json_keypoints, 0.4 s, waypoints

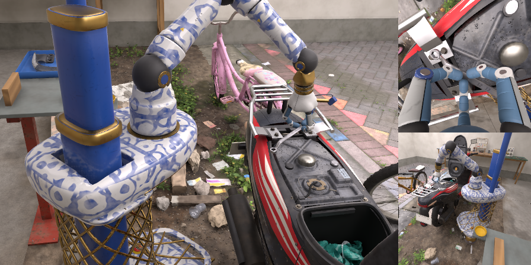R 455 -301 81, 20 -1 -98, -98 9 -20, 11, tips 0 -13 130, 13 5 133, -13 5 133. Base. Camera -671 -775 705, 68 55 -49, 64 -76 3
{"arm": {"points": [431.2, -299.5, 198.2, 470.3, -302.6, 83.8, 440.1, -299.9, 77.5], "thumb": [0.0, -12.8, 129.7], "index": [12.5, 5.5, 132.6], "middle": [-12.9, 5.4, 132.6]}, "base": [0.0, 0.0, 0.000]}

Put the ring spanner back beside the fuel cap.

{"arm": {"points": [432.6, -300.1, 204.0, 464.6, -302.7, 87.9, 445.1, -300.9, 84.2], "thumb": [0.0, -13.1, 130.4], "index": [6.9, 3.9, 129.2], "middle": [-7.2, 3.8, 129.2]}}
